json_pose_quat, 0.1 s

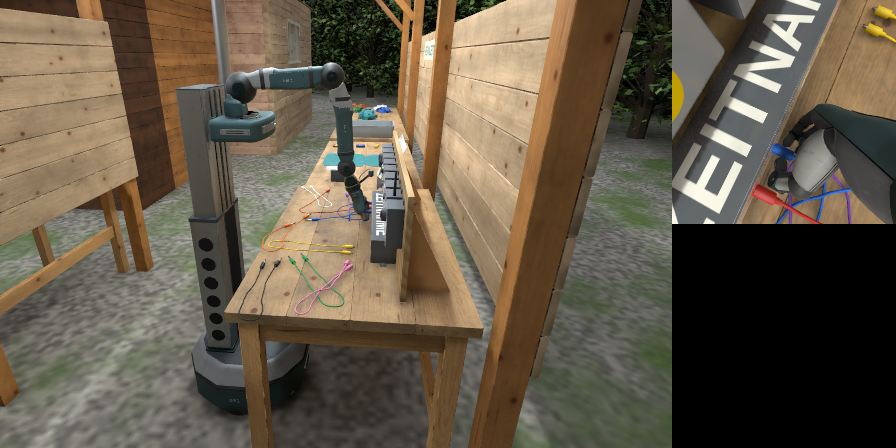R 556 96 875, 42 61 -67, -1 -74 -68, 10, tips 16 29 106, 17 65 108, 6 44 66. Base. Camera 552 -1512 1509, -8 92 -39, 100 9 1
{"arm": {"position": [0.556, 0.096, 0.875], "rotation": [0.354, -0.911, 0.080, -0.197], "gripper": 0.010, "thumb": [0.016, 0.029, 0.106], "index": [0.017, 0.065, 0.108], "middle": [0.006, 0.044, 0.066]}, "base": [0.000, 0.000, 0.000]}

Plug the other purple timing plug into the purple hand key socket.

{"arm": {"position": [0.556, 0.096, 0.876], "thumb": [0.017, 0.029, 0.106], "index": [0.018, 0.065, 0.107], "middle": [0.006, 0.043, 0.072]}}
